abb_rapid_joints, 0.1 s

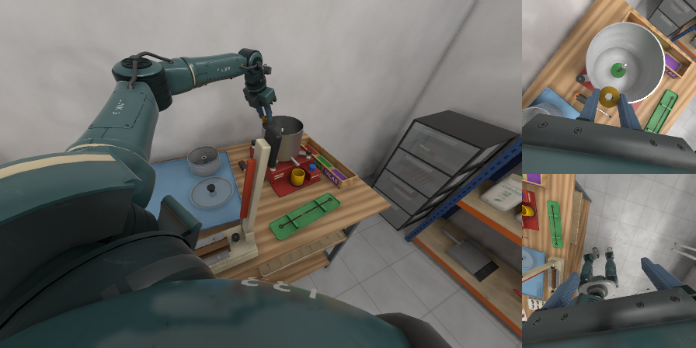R joints 157 34 -121 89 -39 105 -134, 372 -193 1386, 0 0 -100, 0 -100 0, 110. L joints 107 55 -109 63 -80 68 3, 616 455 1119, 36 -2 -93, -6 -100 0, 33. Torso joints 487. Base. Head 39 43. Camera 96 52 1421, 57 47 -68, 63 -77 0
T_ROB_R: MoveAbsJ [157.2,34.5,-121.2,89.2,-38.5,104.8,-133.9], vmax, fine, tool0;
T_ROB_R: g_MoveTo 110.0;
T_ROB_L: MoveAbsJ [106.7,54.9,-109.1,62.5,-80.2,68.3,2.9], vmax, fine, tool0;
T_ROB_L: g_MoveTo 32.7;
Set_torso [487.3];
Set_base [0.0,0.0,0.0];
Set_head [39.3,42.8];

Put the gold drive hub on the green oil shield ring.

T_ROB_R: MoveAbsJ [157.6,34.6,-121.1,89.6,-38.3,104.9,-133.6], vmax, fine, tool0;
T_ROB_L: MoveAbsJ [107.1,55.6,-109.1,63.6,-80.5,68.2,3.3], vmax, fine, tool0;
T_ROB_L: g_MoveTo 0.3;
Set_base [27.2,-1.9,-2.1];
Set_head [39.4,42.8];
